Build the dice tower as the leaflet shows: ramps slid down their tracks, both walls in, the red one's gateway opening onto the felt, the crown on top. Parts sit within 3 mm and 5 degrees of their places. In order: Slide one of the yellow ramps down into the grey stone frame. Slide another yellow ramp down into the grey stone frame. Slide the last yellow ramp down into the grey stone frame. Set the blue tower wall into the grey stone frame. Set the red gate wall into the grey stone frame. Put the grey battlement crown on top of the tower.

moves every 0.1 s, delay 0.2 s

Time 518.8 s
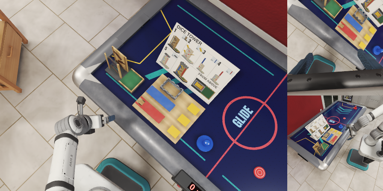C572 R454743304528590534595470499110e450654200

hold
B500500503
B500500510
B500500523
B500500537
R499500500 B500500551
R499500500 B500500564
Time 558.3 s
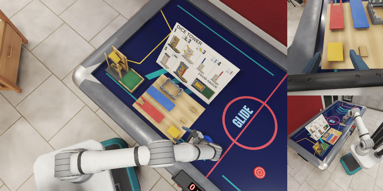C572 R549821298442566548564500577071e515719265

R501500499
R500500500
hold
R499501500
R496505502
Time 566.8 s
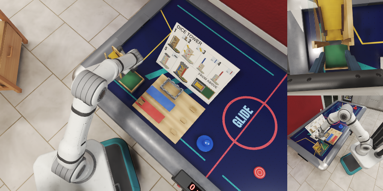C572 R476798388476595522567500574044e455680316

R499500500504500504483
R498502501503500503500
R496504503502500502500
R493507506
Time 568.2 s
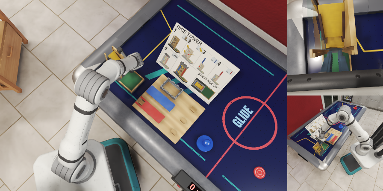C572 R472802391470591529567499574013e457683318

R513489488500500501500
R518486483500500501509
R525488478501500502500
R530493475502501503524
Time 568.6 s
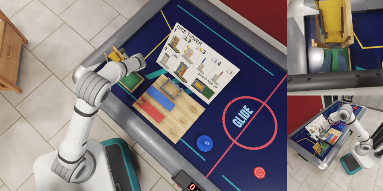C572 R476798387469591529567499574013e458681315

R534502473504500505500
R536510473505500506525
R538516473505500506500
R539518473506500507524
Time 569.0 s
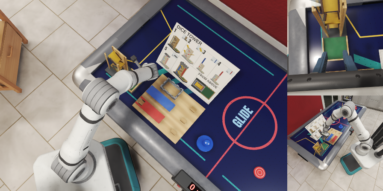C572 R489797376464587533567500574041e465680308

R538518472506500507500
R539519471506500507514
R539519471506500507500
R539519472507501507500
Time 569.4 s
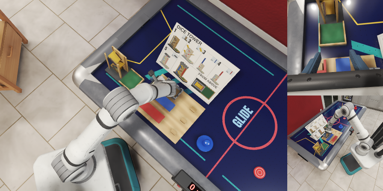C572 R506805364455580540567500574074e481688304

R539519472507501506500
R539519471506500506500
R540519471506500507500
R539519472506500507500
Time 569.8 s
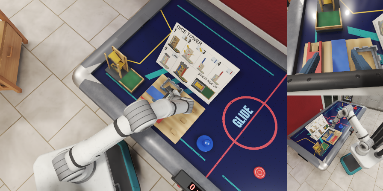C572 R523813352448571548568500574078e497701296

R535517474506500506500
R529514478505500505500
R521510485503500504500
R514507491502500502500
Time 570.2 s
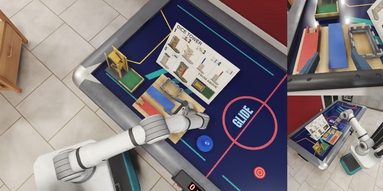C572 R539820340441561553567500574078e510718288

R506503496
hold
R500500500
hold
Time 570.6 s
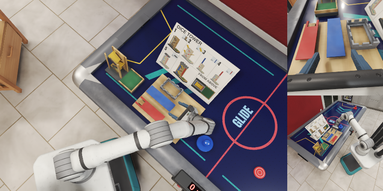C572 R544823336439558555567500574078e514727284

hold
R497504503
R494509506500501500495
R493515507
R494517505501500500490
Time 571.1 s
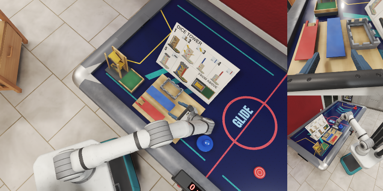C572 R543824337440558555567500574078e514727284

R497514503
R499510501
hold
hold
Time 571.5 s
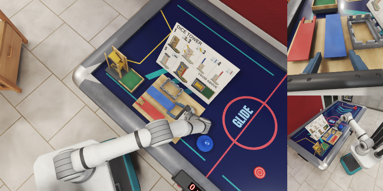C572 R541830339440557556568499574068e515731286

R500500500500500500476
R500500500
hold
hold
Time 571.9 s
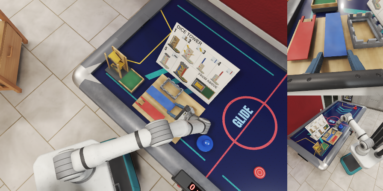C572 R541831339440557556568500574056e515732286

R500498500
R500492500
R500486500
R500483500
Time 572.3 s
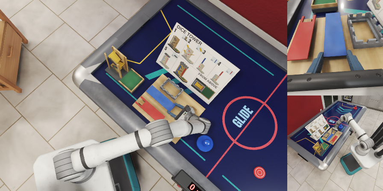C572 R541831339440557556568500574055e515732286

R500484500
R500489500
hold
hold
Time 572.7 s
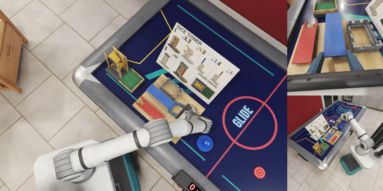C572 R541824339440557556568499574055e514726286

hold
R500498500
R500491500e500491500
R500483500e500482500
R500476500e500476500
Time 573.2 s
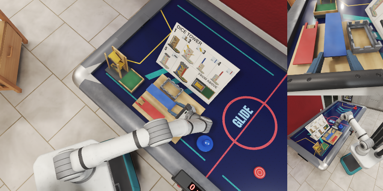C572 R541824339440557556568500574055e513726286

R500474500e499474500
R500473500e499474500
R500476500e499476500
R500482500e501481501
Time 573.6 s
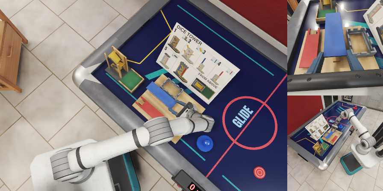C572 R541814339440557556568500574055e513716286

R500491500
hold
hold
hold
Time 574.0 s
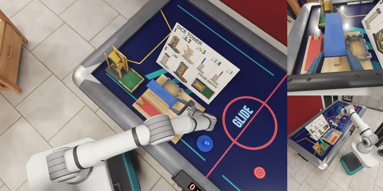C572 R541806339440557556568500574055e513708286

hold
R497495503499500499500
R493489506497500497500
R488480509495500495500
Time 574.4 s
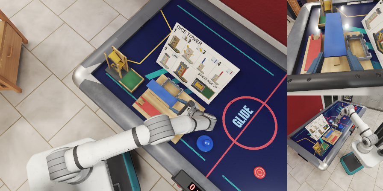C572 R541806339440557556568500574055e513708286

R484473512493500493500
R479465516492500491500
R476460519491499490500
R475458519490499490500
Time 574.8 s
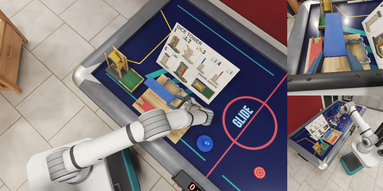C572 R537799343444565552568500573055e507696289

R475458519490500490500
R476458519490500490500
R476458519491499490500
R476458519491499490500
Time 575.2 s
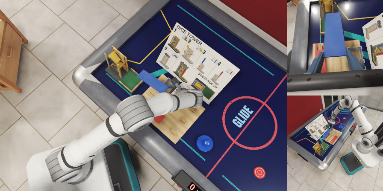C572 R526781351456579541568500574055e491674293

R475458519491500490500
R475458520490500490500
R474459520490500491500
R473462521490499490500
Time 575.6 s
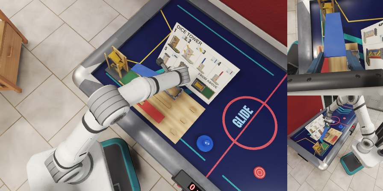C572 R515763359469590529567499574055e472659295

R471466523490499489500
R468472526489500488500
R465477527488500487500
R464480528487500487500
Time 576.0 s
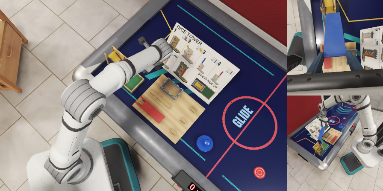C572 R504747368484598515567500574055e457652297

R463482529487500487500
R462486530487500486500
R461488531488499486500
R460489531488499487500
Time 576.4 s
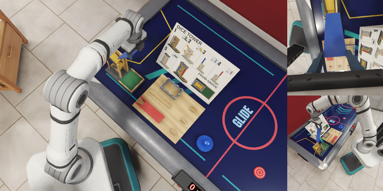C572 R488737380504600496567501574055e446652304

R461490530488500487500
R461491530488500487500
R461493530488500487500
R466497527489500489500
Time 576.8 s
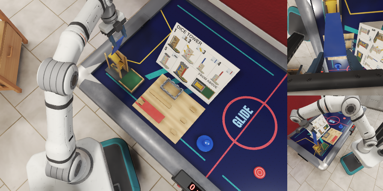C572 R471732394524594478567500574055e436659319

R473502522491499491500
R482507514494499494500
R489510507497500497500
R496510503499500499500
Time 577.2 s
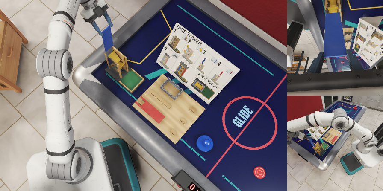C572 R456731406540584463567500574055e427674335

R500508501
R500505500500500500500
hold
hold
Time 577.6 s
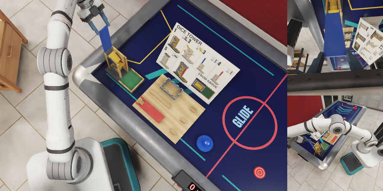C572 R454735408542582461567501574055e425678338

hold
R501500499
R502501498
R502501498501500499500
R502502498
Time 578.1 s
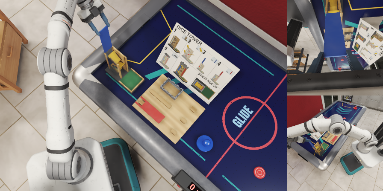C572 R453735408542582461567501574055e425678338

R501502498
R501502499
hold
hold
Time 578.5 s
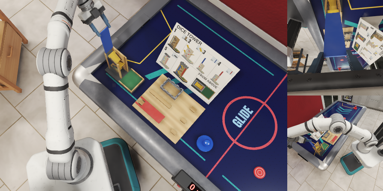C572 R454736407543582462567499574055e425677337

hold
R500500500501500500500
R500501500
R500501500
R500501500500501500500
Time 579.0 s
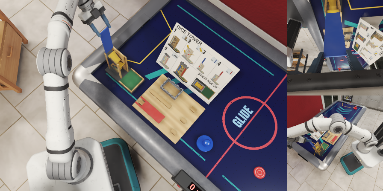C572 R454737407543582462567499574055e425677337

hold
hold
R500499500
hold
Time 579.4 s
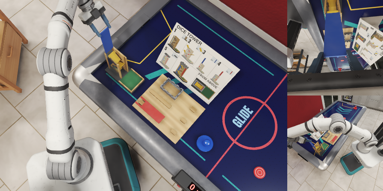C572 R454737407543582462568499573055e425677337

hold
R500500500
R500501500
R500502500500499501500
R500504499
R500504499
R500503500
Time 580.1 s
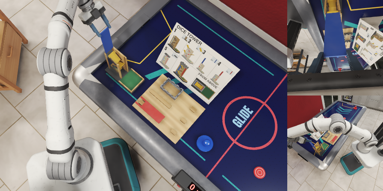C572 R454738407542582462567499574055e425677338

R500502500
hold
hold
hold
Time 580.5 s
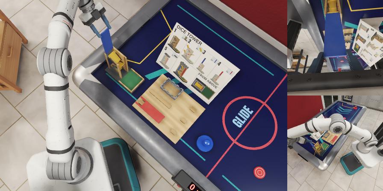C572 R454739407542582462567499574055e425678338

R500503500
R500508500
R500515500
R500521500500500499500
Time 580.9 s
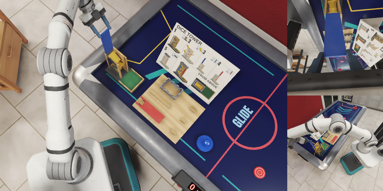C572 R454740407542583463567499574055e425677338

R500528500
R500533500
R500535500
R500535500
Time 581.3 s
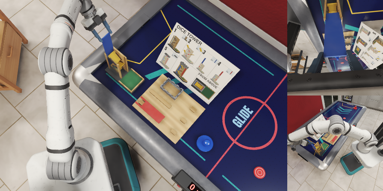C572 R454750407543582463567499574055e425680339

R500536499
R501535500
R501534500
R501532500
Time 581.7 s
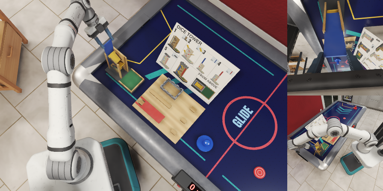C572 R454766407543582463567499574055e425685342

R500526500
R500518500
R500512500
R501507500
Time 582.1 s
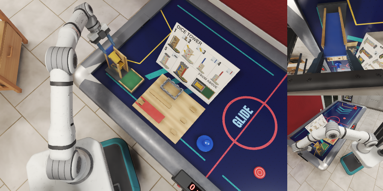C572 R454779408543582462567499574055e426690346

hold
R501500499500500500511
hold
R500500500
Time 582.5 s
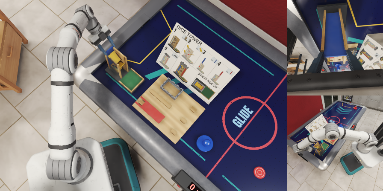C572 R454781408543582463567499574055e426692347

hold
R500500500
hold
hold
hold
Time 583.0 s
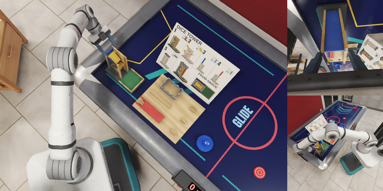C572 R455781408543582462567499574066e426692347

R500495499
R501490499501500500500
R504485495502500502500
R509484489504501504503
R516487481506501507500
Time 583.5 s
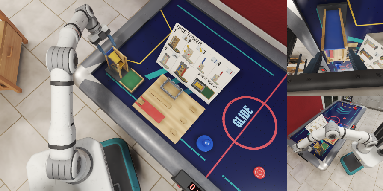C572 R455780407543582463567499574066e426691346

R521492475508500509505
R525497469511500511500
R528502465512500513500
R530504464512500514500
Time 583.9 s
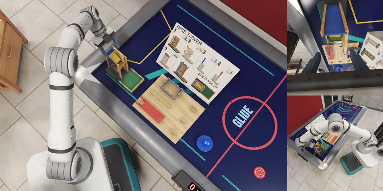C572 R461775400535589470567499574071e431678337

R530507465512501514505
R529511465512501514500
R528515466512500513500
R528519467511500513500
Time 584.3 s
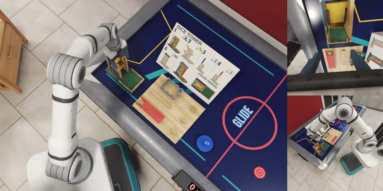C572 R473777385516598487568499574076e442663322

R527523467511500513503
R527525467511500512500
R527525467511500512500
R527525467511500512500
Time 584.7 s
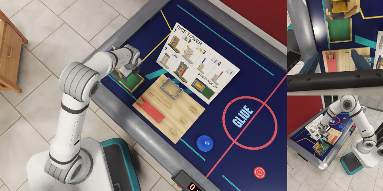C572 R485785370496600504568500574079e455660312

R527525468511500512500
R527524468511500512500
R527524468511500512500
R527524468512499512500
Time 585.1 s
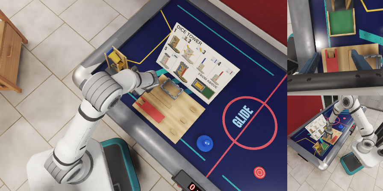C572 R497796356478595521568500573079e472665306

R527524467512499512500
R527524467511500513500
R527523467511500512500
R527523468511500512500
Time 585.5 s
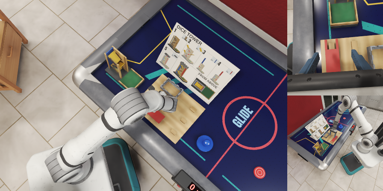C572 R509807342461585536568500574079e491677297

R527523468511500512500
R524521471510500511500
R520517475508500509500
R514512482506500506500
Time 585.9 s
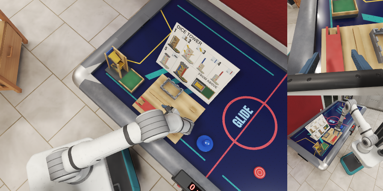C572 R521817327446569549568500574079e509696285

R510508489504500504500
R505504495
hold
hold
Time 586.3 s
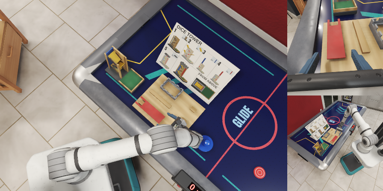C572 R528822319440558555567500574079e516709276

R496505503
R494510506500500500494
R493515507
R494517506500500499489
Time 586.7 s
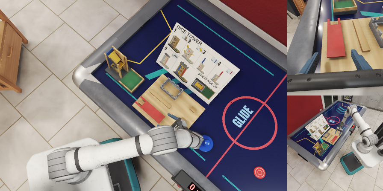C572 R528823319440558555567500574079e516710277

R497515503
R499511501
hold
hold
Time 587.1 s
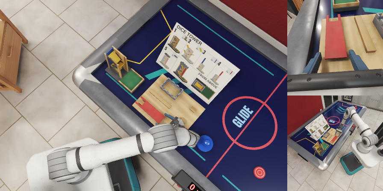C572 R525830321440558555567500574068e517715279

R500500500500500500476
hold
hold
hold
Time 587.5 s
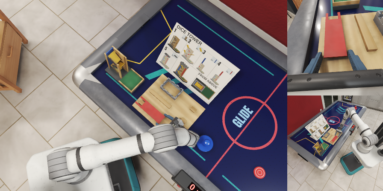C572 R525831321440558555567500574059e517716279

R500499500
R500493500
R500486500
R500482500
